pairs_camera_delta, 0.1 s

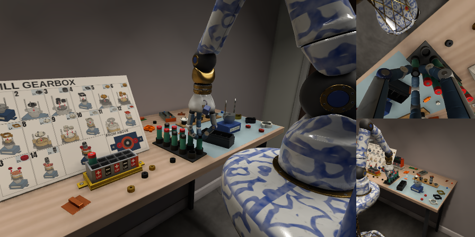R 76 58 661, -2 95 31, -88 -16 44, 15, tips 0 -16 145, 13 8 145, -14 8 145. Base. Camera 332, 2 -95 -30

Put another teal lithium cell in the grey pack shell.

position x=+0 y=+0 z=+0 grip=-15 thumb thumb_x=+0 thumb_y=+13 thumb_z=-7 index index_x=-17 index_y=-10 index_z=-11 middle middle_x=+17 middle_y=-10 middle_z=-10 | base forward=+0 left=+0 turn_left=+0.0
